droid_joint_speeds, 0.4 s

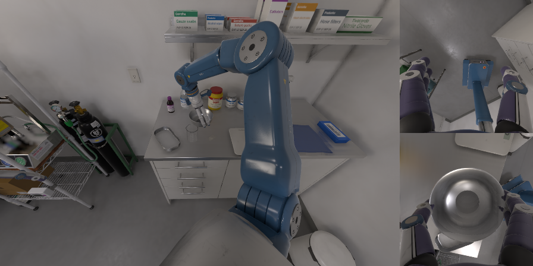R joints 150 32 87 132 71 35, 515 -482 194, -16 -28 -95, -87 50 0, 117, tips 0 -67 146, 12 67 147, -12 67 146. L joints 134 0 63 0 -70 90, 660 225 204, 0 0 -100, 0 -100 0, 126, tips 0 75 145, 12 -74 147, -12 -74 147. Torso joints 774. Camera 136 -59 629, 48 -52 -70, -72 -69 1

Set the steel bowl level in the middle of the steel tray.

[-0.39, -0.62, -0.36, 0.57, -0.20, -0.55, 0.19, 0.000, 0.000, 0.000, 0.000, 0.000, 0.000, 0.000, 0.000, 0.000, 0.00, 0.00, 0.00, 0.00, 0.00, 0.00, 0.00, 0.000, 0.000, 0.000, 0.000, 0.000, 0.000, 0.000, 0.000, 0.000, 0.000]
